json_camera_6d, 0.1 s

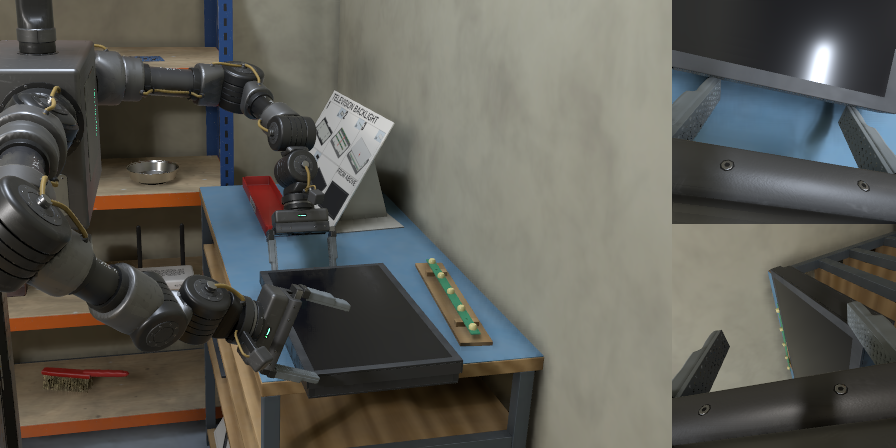R -16 174 1282, 84 27 48, -38 91 16, 110. L -64 92 1752, 9 98 -17, -97 5 -25, 110. Camera 1519, 3 -94 -33
{"right": {"position": [-0.016, 0.174, 1.282], "rotation": [0.390, 0.314, -0.866, -0.383, 0.910, 0.158], "gripper": 0.110}, "left": {"position": [-0.064, 0.092, 1.752], "rotation": [0.237, -0.183, -0.954, -0.967, 0.049, -0.249], "gripper": 0.110}}

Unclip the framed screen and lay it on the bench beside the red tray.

{"right": {"position": [-0.017, 0.178, 1.291], "rotation": [0.398, 0.315, -0.862, -0.323, 0.927, 0.190], "gripper": 0.110}, "left": {"position": [-0.064, 0.093, 1.747], "rotation": [0.222, -0.192, -0.956, -0.971, 0.044, -0.234], "gripper": 0.110}}
